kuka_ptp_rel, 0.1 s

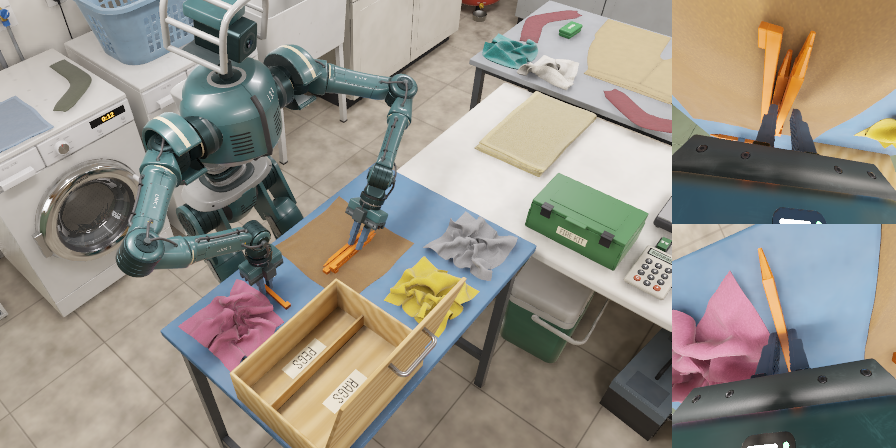R joints 86 53 -121 130 65 -66 88, 301 -199 814, 0 1 -100, 9 100 1, 13. L joints 73 44 -99 108 87 -47 -32, 401 67 835, -1 -51 -86, 100 -2 1, 19. Torso joints 400. Base. Camera 1140 -798 2084, -48 51 -72, 75 66 -4

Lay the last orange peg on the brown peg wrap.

R: PTP_REL {A1 0.01, A2 0.01, A3 0.00, A4 0.02, A5 0.00, A6 -0.05, A7 0.01}
R: GRIP(8.0)
L: PTP_REL {A1 -0.03, A2 -0.03, A3 -0.02, A4 0.00, A5 -0.06, A6 0.03, A7 0.05}
L: GRIP(26.9)
